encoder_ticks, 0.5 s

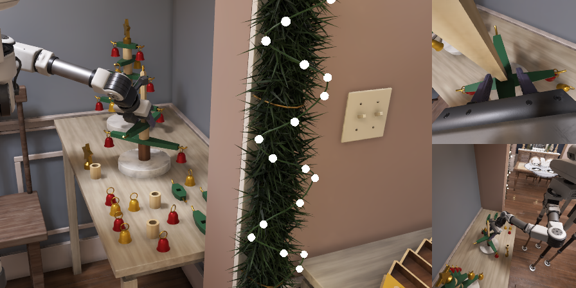R joints -64 93 103 125 139 75 -93, 771 71 164, 64 23 -73, 35 -94 1, 52. Torso joints 678. Base. Camera -274 -1118 800, 70 59 -41, 66 -75 4
1315,3104,3220,3471,3633,2899,993,52,678,0,0,2048

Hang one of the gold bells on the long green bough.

1310,3114,3203,3499,3618,2920,985,52,678,0,0,2048
